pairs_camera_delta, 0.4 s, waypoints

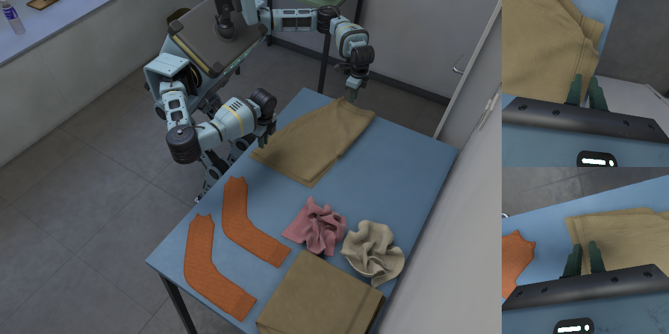R 46 -91 1478, 2 63 78, 56 -65 52, 15. L 428 -290 1639, 3 63 77, 57 -64 50, 15. Base. Camera 1962, -3 -63 -77

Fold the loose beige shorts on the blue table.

R: position x=+0 y=+0 z=+0 rotation rx=-0.2 ry=+0.2 rz=-0.1 | L: position x=-4 y=+21 z=+31 rotation rx=-0.2 ry=+0.2 rz=-0.2 | base forward=+1 left=+0 turn_left=+0.0
